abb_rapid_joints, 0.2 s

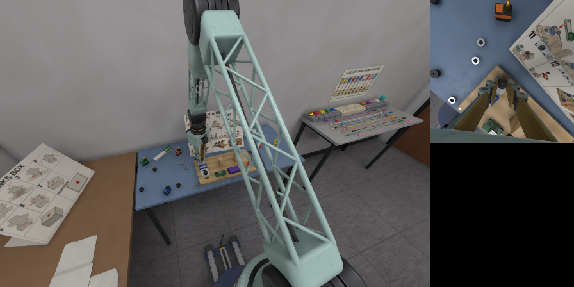R joints -4 49 108 0 23 148, 774 52 53, 0 0 -100, 59 -81 0, 26. Torso joints 149. Base. Camera 60 184 826, 71 -23 -66, -31 -95 0
MoveAbsJ [-4.0,49.3,107.7,-0.4,23.2,148.5], vmax, fine, tool0;
g_MoveTo 26.2;
Set_torso [149.1];
Set_base [0.0,0.0,0.0];

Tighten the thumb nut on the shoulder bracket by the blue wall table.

MoveAbsJ [-4.0,49.3,107.7,-0.2,23.3,166.7], vmax, fine, tool0;
g_MoveTo 36.5;
